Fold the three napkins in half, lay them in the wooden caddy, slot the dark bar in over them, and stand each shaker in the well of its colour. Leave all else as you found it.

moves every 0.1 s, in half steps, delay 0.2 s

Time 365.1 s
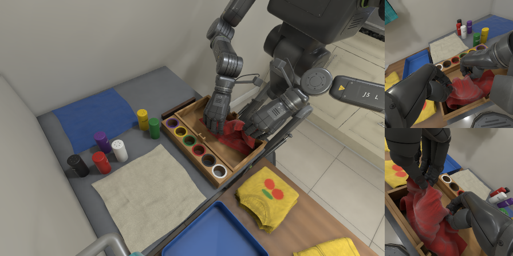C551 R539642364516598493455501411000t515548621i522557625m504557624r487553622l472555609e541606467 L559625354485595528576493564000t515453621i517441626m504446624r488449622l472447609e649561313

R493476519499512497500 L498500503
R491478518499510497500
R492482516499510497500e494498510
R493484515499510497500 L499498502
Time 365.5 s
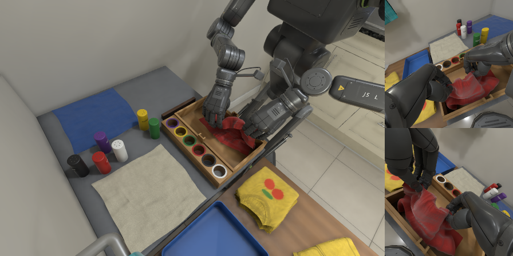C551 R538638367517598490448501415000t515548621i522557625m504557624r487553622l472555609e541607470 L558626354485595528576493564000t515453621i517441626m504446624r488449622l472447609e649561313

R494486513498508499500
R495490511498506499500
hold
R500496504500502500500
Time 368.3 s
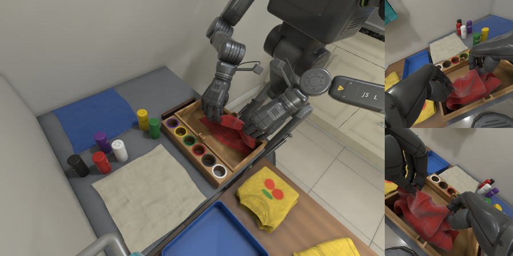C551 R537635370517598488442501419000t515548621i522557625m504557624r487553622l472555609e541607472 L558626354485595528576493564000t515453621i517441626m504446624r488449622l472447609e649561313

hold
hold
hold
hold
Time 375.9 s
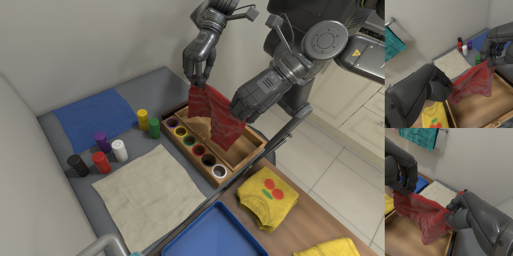C551 R518596369514596476430492429000t515548621i522557625m504557624r487553622l472555609e522591467 L540595344490596525581493558000t515453621i517441626m504446624r488449622l472447609e636550310

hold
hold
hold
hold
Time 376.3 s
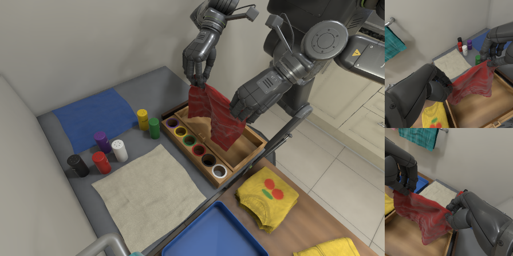C551 R518596369514596476430492429000t515548621i522557625m504557624r487553622l472555609e522591467 L540595344490596525581493558000t515453621i517441626m504446624r488449622l472447609e636550310

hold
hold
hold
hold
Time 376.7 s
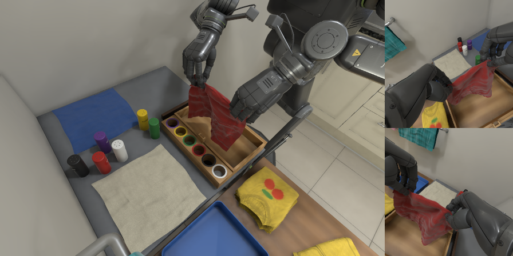C551 R518596369514596476430492429000t515548621i522557625m504557624r487553622l472555609e522591467 L540595344490596525581493558000t515453621i517441626m504446624r488449622l472447609e636550310

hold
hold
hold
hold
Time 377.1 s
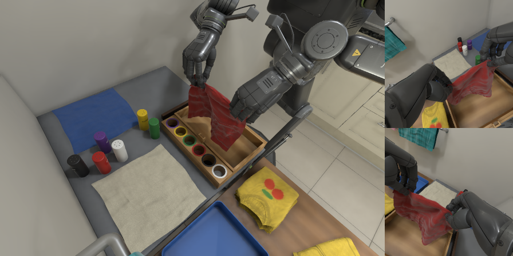C551 R518596369514596476430492429000t515548621i522557625m504557624r487553622l472555609e522591467 L540595344490596525581493558000t515453621i517441626m504446624r488449622l472447609e636550310

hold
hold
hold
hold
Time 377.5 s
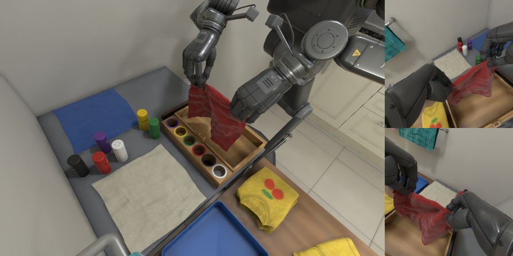C551 R518596369514596476430492429000t515548621i522557625m504557624r487553622l472555609e522591467 L540595344490596525581493558000t515453621i517441626m504446624r488449622l472447609e636550310

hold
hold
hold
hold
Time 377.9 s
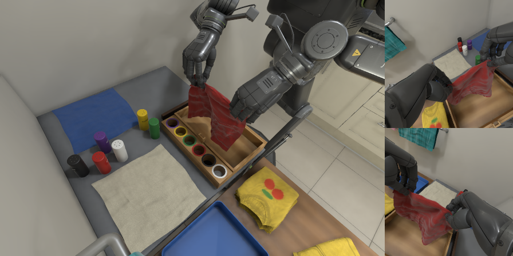C551 R518596369514596476430492429000t515548621i522557625m504557624r487553622l472555609e522591467 L540595344490596525581493558000t515453621i517441626m504446624r488449622l472447609e636550310

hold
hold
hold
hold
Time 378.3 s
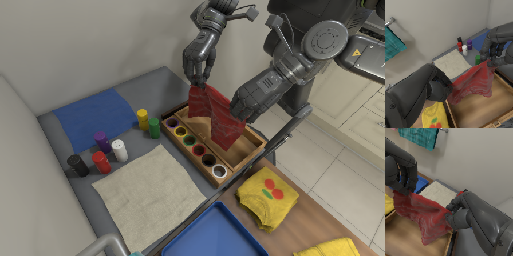C551 R518596369514596476430492429000t515548621i522557625m504557624r487553622l472555609e522591467 L540595344490596525581493558000t515453621i517441626m504446624r488449622l472447609e636550310

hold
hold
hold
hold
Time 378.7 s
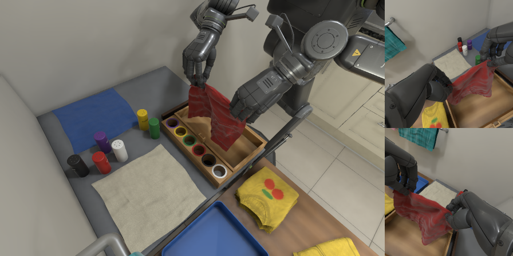C551 R518596369514596476430492429000t515548621i522557625m504557624r487553622l472555609e522591467 L540595344490596525581493558000t515453621i517441626m504446624r488449622l472447609e636550310

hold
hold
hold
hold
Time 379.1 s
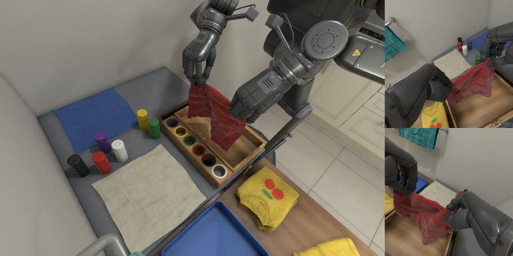C551 R518596369514596476430492429000t515548621i522557625m504557624r487553622l472555609e522591467 L540595344490596525581493558000t515453621i517441626m504446624r488449622l472447609e636550310

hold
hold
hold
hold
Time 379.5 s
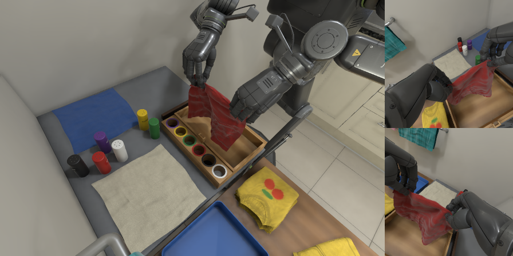C551 R518596369514596476430492429000t515548621i522557625m504557624r487553622l472555609e522591467 L540595344490596525581493558000t515453621i517441626m504446624r488449622l472447609e636550310

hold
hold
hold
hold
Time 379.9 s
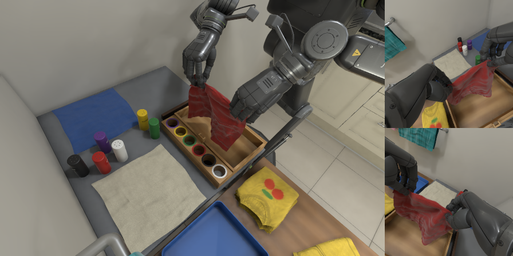C551 R518596369514596476430492429000t515548621i522557625m504557624r487553622l472555609e522591467 L540595344490596525581493558000t515453621i517441626m504446624r488449622l472447609e636550310

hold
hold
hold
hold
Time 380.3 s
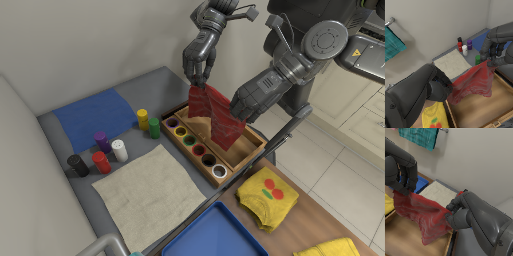C551 R518596369514596476430492429000t515548621i522557625m504557624r487553622l472555609e522591467 L540595344490596525581493558000t515453621i517441626m504446624r488449622l472447609e636550310

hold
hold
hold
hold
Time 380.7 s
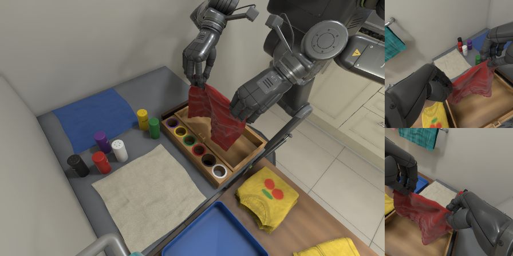C551 R518596369514596476430492429000t515548621i522557625m504557624r487553622l472555609e522591467 L540595344490596525581493558000t515453621i517441626m504446624r488449622l472447609e636550310

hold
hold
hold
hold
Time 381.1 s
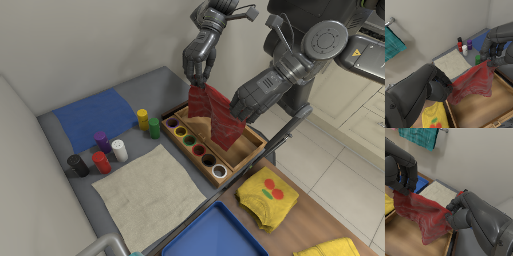C551 R518596369514596476430492429000t515548621i522557625m504557624r487553622l472555609e522591467 L540595344490596525581493558000t515453621i517441626m504446624r488449622l472447609e636550310

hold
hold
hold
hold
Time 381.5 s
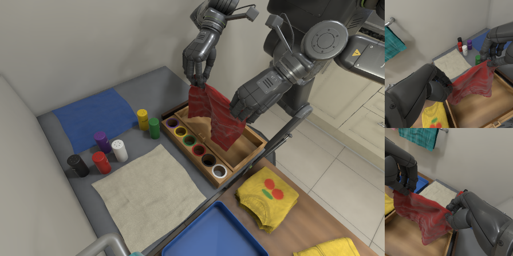C551 R518596369514596476430492429000t515548621i522557625m504557624r487553622l472555609e522591467 L540595344490596525581493558000t515453621i517441626m504446624r488449622l472447609e636550310

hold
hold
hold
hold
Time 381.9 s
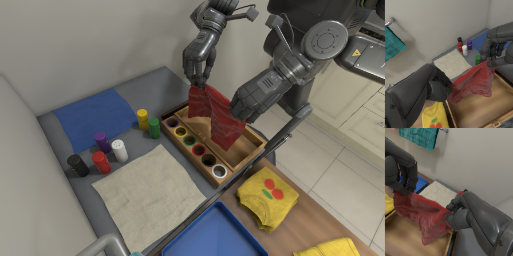C551 R518596369514596476430492429000t515548621i522557625m504557624r487553622l472555609e522591467 L540595344490596525581493558000t515453621i517441626m504446624r488449622l472447609e636550310

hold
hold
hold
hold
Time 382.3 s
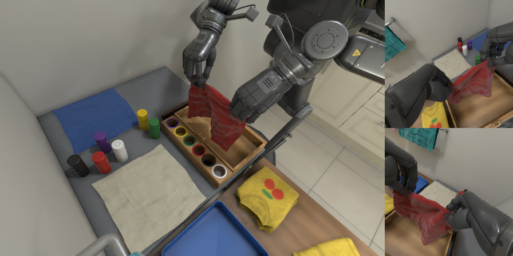C551 R518596369514596476430492429000t515548621i522557625m504557624r487553622l472555609e522591467 L540595344490596525581493558000t515453621i517441626m504446624r488449622l472447609e636550310

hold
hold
R501490503 L502488501498500499500
R499480502498502499500 L502478501
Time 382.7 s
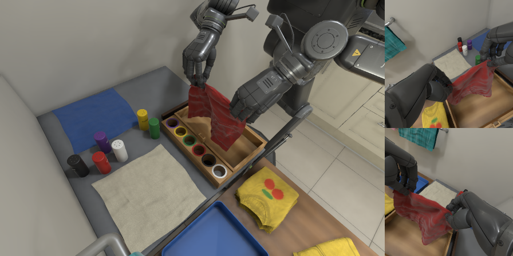C551 R518596369514596476430492429000t515548621i522557625m504557624r487553622l472555609e522591467 L540595344490596525581493558000t515453621i517441626m504446624r488449622l472447609e636550310

R500472500497504498500 L500470500497500498500
R500472500 L499468497
R499470497497502498500t504522488e488482490 L498466496497500498500
R496470495497504498500e482476491 L497466493
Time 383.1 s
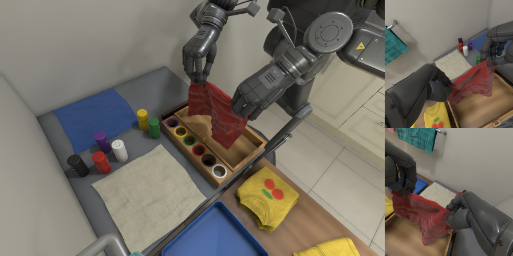C551 R518592368514596475429492430000t515548621i522557625m504557624r487553622l472555609e522590466 L540591343491597524581493558000t515453621i517441626m504446624r488449622l472447609e635549310

R493472496i498482492e481474493 L494468494497500498500
R492478495498504499500e484476492 L493472493
R489484491497502498500 L489478491
R484488485497502498500i495483493r500499500l500499500 L486486484497500498500
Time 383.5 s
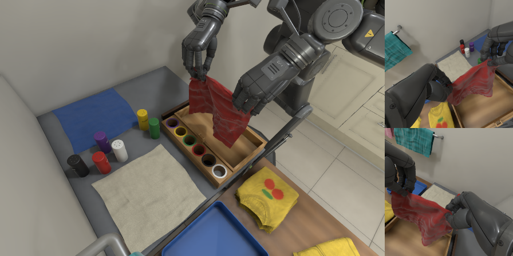C551 R517587367514595473428492432000t515549620i524557625m504557624r487553622l472555609e519586464 L539585341493597522581493558000t515453621i517441626m504446624r488449622l472447609e634547309

R478492479497502498500m501492497 L479490477
R470494473497504498500 L471490472497498498500
R460496470 L464492467
R457496468498504499500i498482492m501491496 L459494464e469492504
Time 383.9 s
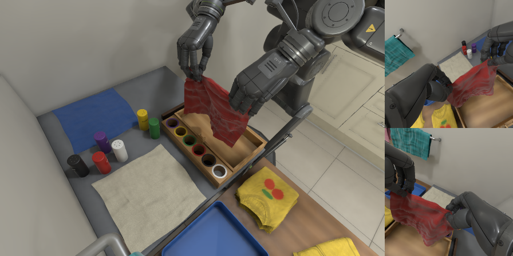C551 R513585363515595471426492433000t514549620i522557625m504557625r487552622l472554609e518583462 L536583337494598521581493558000t515453621i517441626m504446624r488449622l472447609e631546309

R458500469497504498500t505521489 L461496465496500500500
R462506471 L464502467
R465520473 L466518471
R467536477498502499500 L470536476498500499500
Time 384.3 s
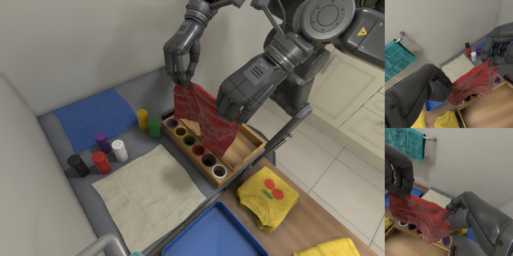C551 R505586355516594470425492435000t514549620i523556625m504557625r487552622l472554609e518580457 L528582330495598519580493559000t515453621i517441626m504446624r488449622l472447609e626545310

R478548486 L481548485
R492552497 L493552496
R505556510 L507556507
R514556519 L516556515
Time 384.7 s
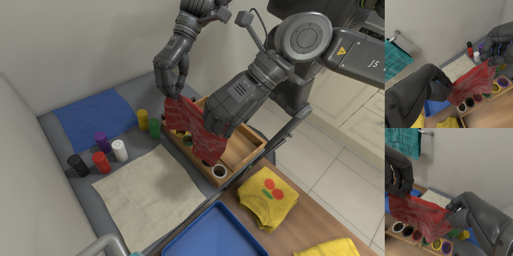C551 R500593351517594469424492435000t514550621i523557625m504558625r487552622l472554609e519580455 L522590325496598518581492559000t515453621i517441626m504446624r488449622l472447609e621547311

R522554521 L523554520
R524552525 L528552523
R528548527e510530533 L532550525e522514500
R529544528 L532546528
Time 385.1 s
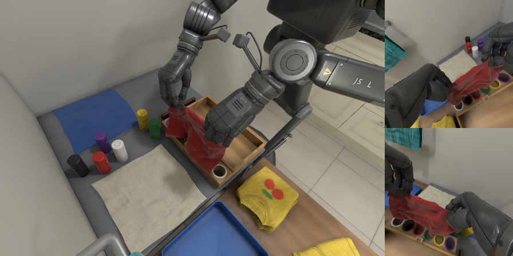C551 R503604353516594469424492435000t514550621i523557625m504558625r487552622l472554609e522586459 L525601328495598518580493559000t515453621i517441626m504446624r488449622l472447609e623552311

R532540532 L534542532
R535538534 L536538533
R537536535 L538536534
R538534536 L541532533
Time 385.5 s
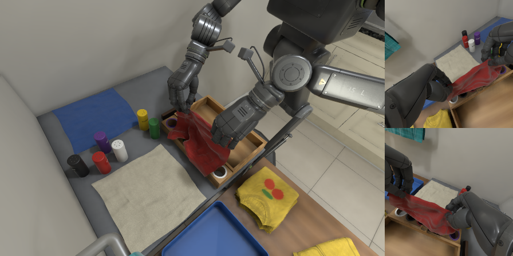C551 R509613359516594469424492435000t514550621i523557625m504558625r487552622l472554609e525592465 L531610333495598518581493559000t515453621i517441626m504446624r488449622l472447609e628555311

R539526535 L541526533
R538522536e527528532 L539522535
R538518536e527528532 L541520536
R538516536 L541516536
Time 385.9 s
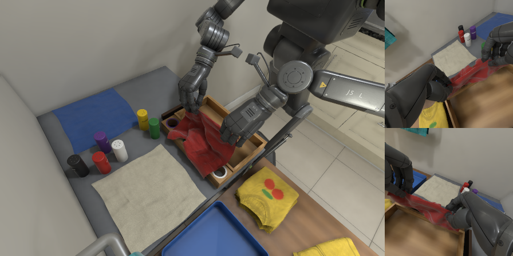C551 R517620365516594469424492435000t514550621i523557625m504558625r487552622l472554609e529598472 L539617340495598518580493559000t515453621i517441626m504446624r488449622l472447609e632558312

R537512535 L539514535
R537510535 L538510534
R536506533 L537506531
R536502533 L537502531e513498501
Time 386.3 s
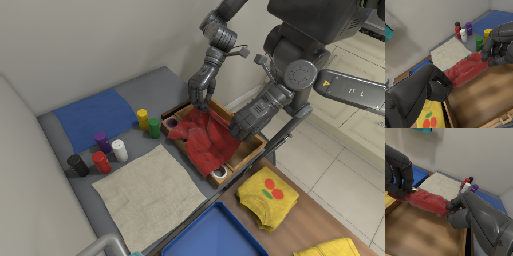C551 R524623372516594469424492435000t514550621i523557625m504558625r487552622l472554609e534603478 L547620346495598518581493559000t515453621i517441626m504446624r488449622l472447609e636560312

R534498532 L534500532
R530498531 L531496529
R528496527 L530496527
R526494526 L529494526
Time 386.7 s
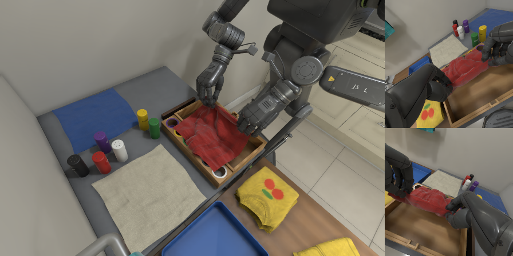C551 R531624378516594469424492435000t514550621i523557625m504558625r487552622l472554609e537606484 L554621352495598518580493559000t515453621i517441626m504446624r488449622l472447609e640560312

R524494525 L525494523
R523494524 L524494522
R520492520 L521492518
R517492518 L518492516
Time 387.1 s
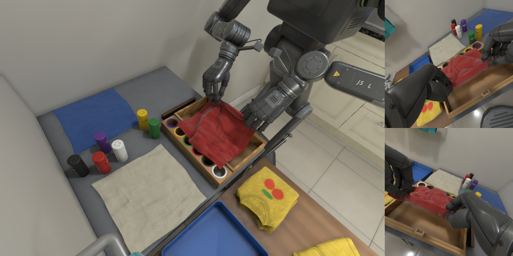C551 R537623382516594469424492435000t514550621i523557625m504558625r487552622l472554609e540608488 L559620357495598518580493559000t515453621i517441626m504446624r488449622l472447609e642561313

R515492517 L516492515
R512492515 L513492513
R506494509 L507494507
L502496504
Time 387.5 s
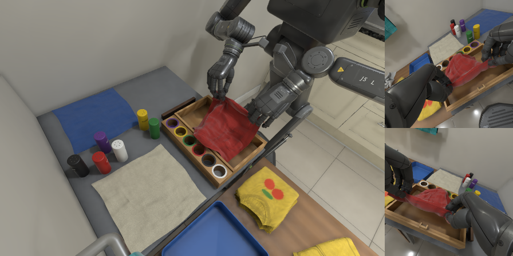C551 R540622386516594469424492435000t514550621i523557625m504558625r487552622l472554609e541608490 L563619360495598518580493559000t515453621i517441626m504446624r488449622l472447609e644561313

hold
hold
hold
hold
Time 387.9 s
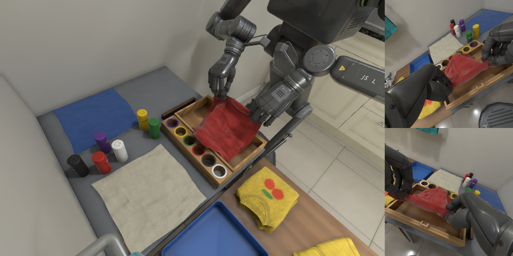C551 R541622386516594469424492435000t514550621i523557625m504558625r487552622l472554609e542609490 L564619361495598518580493559000t515453621i517441626m504446624r488449622l472447609e644561313

hold
hold
hold
hold
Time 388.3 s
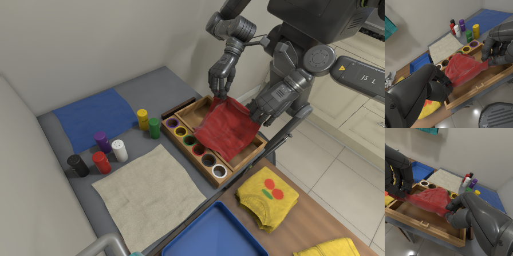C551 R541622386516594469424492435000t514550621i523557625m504558625r487552622l472554609e542609490 L564619361495598518580493559000t515453621i517441626m504446624r488449622l472447609e644561313

hold
hold
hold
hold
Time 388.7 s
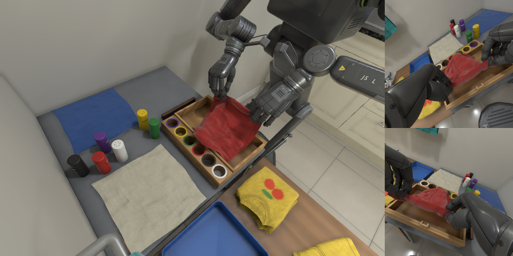C551 R541622386516594469424492435000t514550621i523557625m504558625r487552622l472554609e542609490 L564619361495598518580493559000t515453621i517441626m504446624r488449622l472447609e644561313

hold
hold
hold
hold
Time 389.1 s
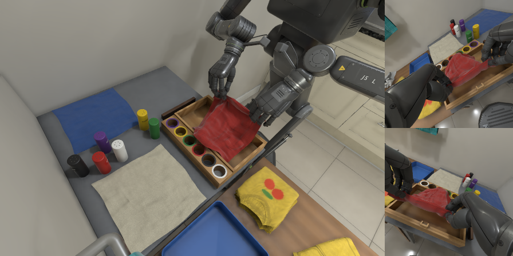C551 R541622386516594469424492435000t514550621i523557625m504558625r487552622l472554609e541609490 L564619361495598518580493559000t515453621i517441626m504446624r488449622l472447609e644561313

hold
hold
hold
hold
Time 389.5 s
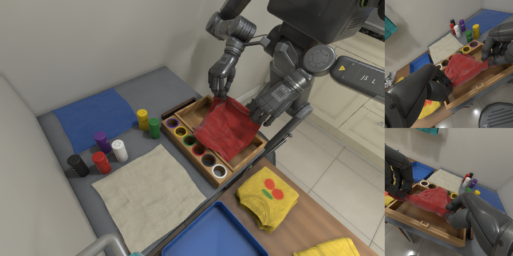C551 R541622386516594469424492435000t514550621i523557625m504558625r487552622l472554609e541609490 L564619361495598518580493559000t515453621i517441626m504446624r488449622l472447609e644561313

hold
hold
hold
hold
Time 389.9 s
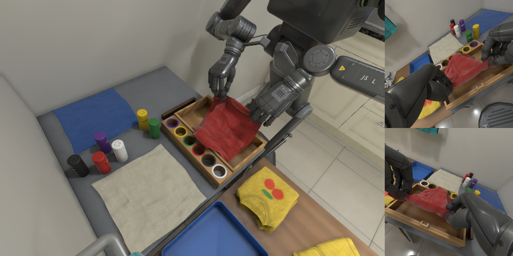C551 R541622386516594469424492435000t514550621i523557625m504558625r487552622l472554609e541609490 L564619361495598518580493559000t515453621i517441626m504446624r488449622l472447609e644561313

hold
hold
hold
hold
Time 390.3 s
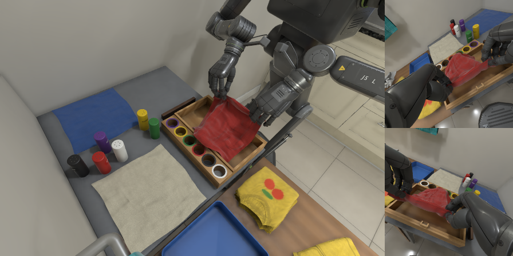C551 R541622386516594469424492435000t514550621i523557625m504558625r487552622l472554609e541609490 L564619361495598518580493559000t515453621i517441626m504446624r488449622l472447609e644561313

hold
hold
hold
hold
